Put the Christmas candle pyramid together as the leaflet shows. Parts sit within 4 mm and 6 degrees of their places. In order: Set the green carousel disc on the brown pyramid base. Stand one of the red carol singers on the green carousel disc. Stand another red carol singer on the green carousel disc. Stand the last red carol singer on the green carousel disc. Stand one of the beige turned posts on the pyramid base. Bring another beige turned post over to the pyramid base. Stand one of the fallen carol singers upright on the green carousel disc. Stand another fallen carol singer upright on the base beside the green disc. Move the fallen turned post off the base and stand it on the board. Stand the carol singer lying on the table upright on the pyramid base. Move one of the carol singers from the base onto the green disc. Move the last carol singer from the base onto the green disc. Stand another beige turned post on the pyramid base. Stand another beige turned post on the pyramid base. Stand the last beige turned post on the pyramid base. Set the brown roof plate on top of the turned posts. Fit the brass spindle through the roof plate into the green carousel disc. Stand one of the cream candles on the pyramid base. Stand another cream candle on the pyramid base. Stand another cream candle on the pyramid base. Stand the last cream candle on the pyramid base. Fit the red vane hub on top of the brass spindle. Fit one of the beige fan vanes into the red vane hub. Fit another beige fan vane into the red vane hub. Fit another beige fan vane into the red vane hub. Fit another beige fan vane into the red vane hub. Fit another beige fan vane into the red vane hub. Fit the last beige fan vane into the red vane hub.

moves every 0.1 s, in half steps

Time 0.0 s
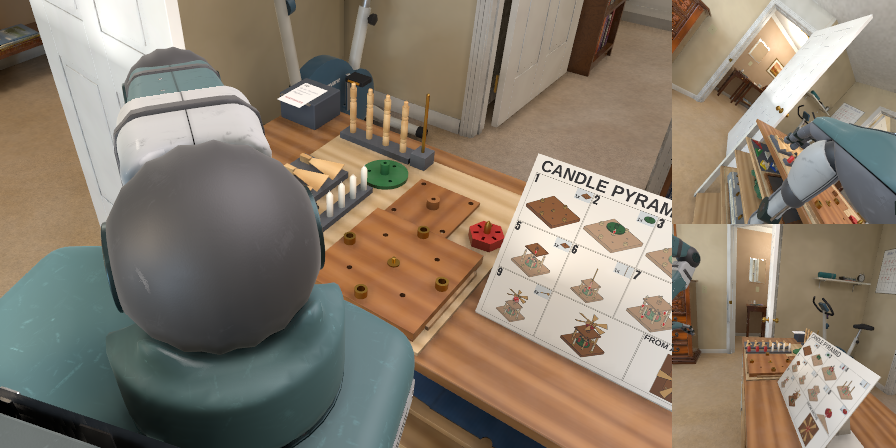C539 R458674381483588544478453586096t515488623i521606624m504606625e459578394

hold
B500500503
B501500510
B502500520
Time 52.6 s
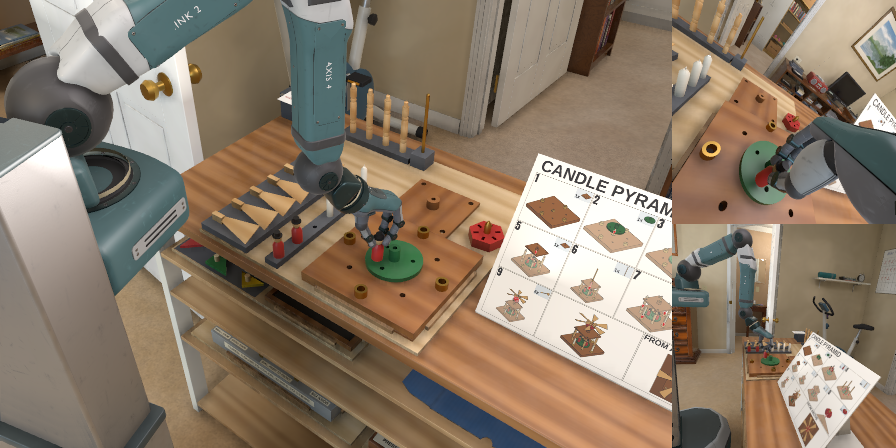C539 R519688468505600502589494546008t516533624i525556626m507556626e487549447

R500500500
hold
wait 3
R501500499
R501502499
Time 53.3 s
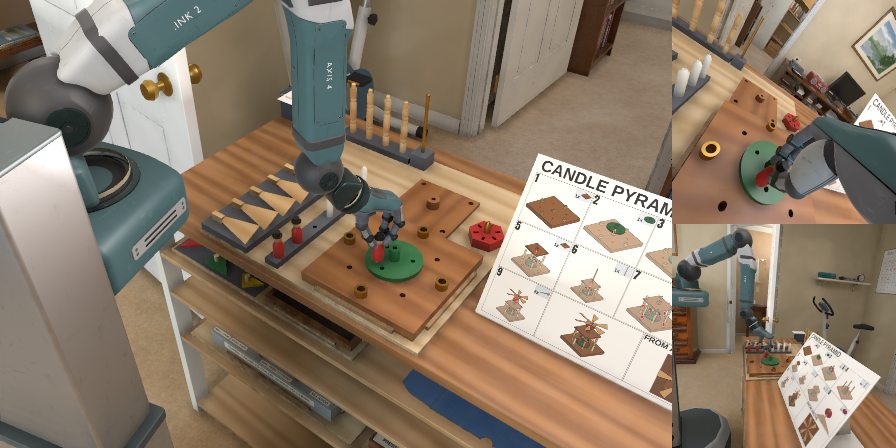C539 R519688468505600502589494546008t516533624i525556626m507556626e487549447

R501504499
R500506500
hold
R500502500
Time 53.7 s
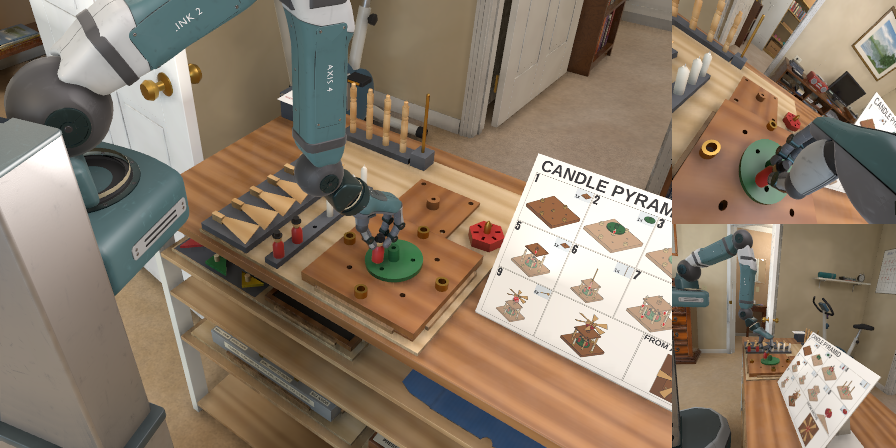C539 R519689468505600502589494546008t516533624i525556626m507556626e487550447

hold
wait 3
R500500500
R500498500
R500496500
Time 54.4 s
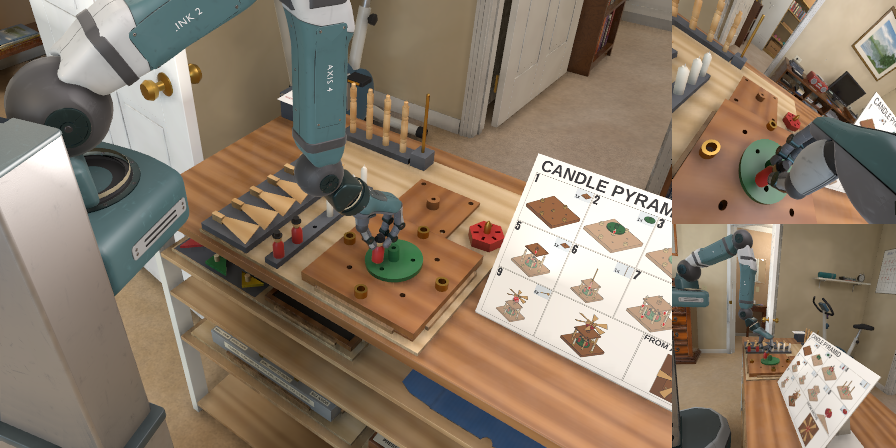C539 R519689467505600502589494546008t516533624i525556626m507556626e487550447

R500494500
hold
R500498500
Rt502508498i498495498m499496498
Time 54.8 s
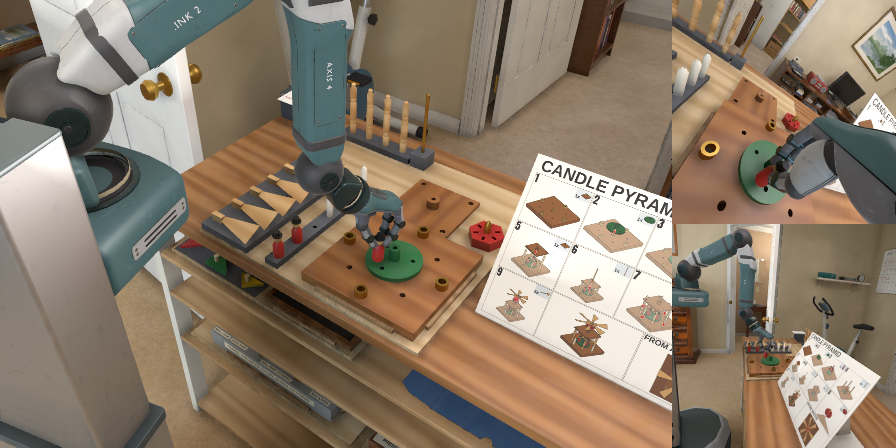C539 R519688467505600502589494546008t516533624i525556626m507556626e487549447

hold
hold
hold
Rt500506499i499497499m500498499
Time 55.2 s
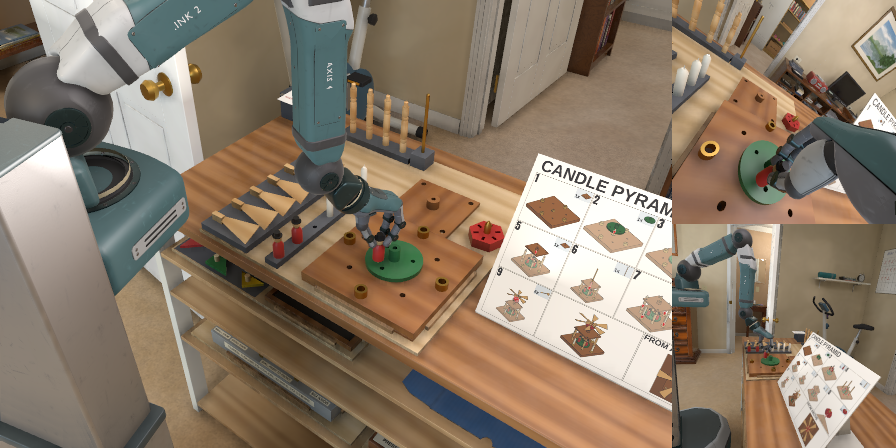C539 R519688468505600502589494546008t516533624i524556626m506556625e487549447

hold
hold
R496500499
R491502497
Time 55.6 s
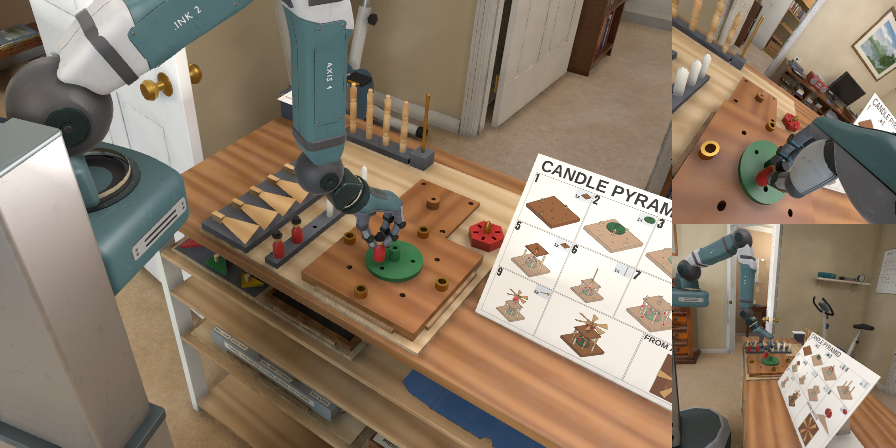C539 R519688467505600502589494546008t516533625i524556626m506556625e487549447

R493504496
R497504497
R500504500
R501504501
